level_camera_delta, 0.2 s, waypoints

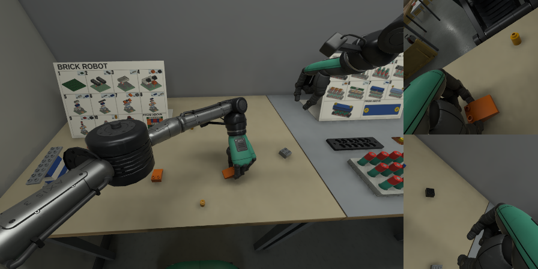R 291 243 381, 0 100 0, -13 0 99, 15, tips 15 26 124, 15 68 126, 6 44 75, -10 40 66, -21 39 60. L 111 466 289, 1 100 0, -23 1 97, 14, tips 15 -26 124, 16 -66 125, 7 -44 69, -10 -40 61, -21 -40 55. Base. Head -2 40. Camera 486, 0 71 71, 100 0 0

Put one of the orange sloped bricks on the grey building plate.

R500500500500500500501t500500500i500500500m500500501r500501500l500500500 L498482501500496500486t502476493i503522492m500500497r500500497l500500498 B500500500
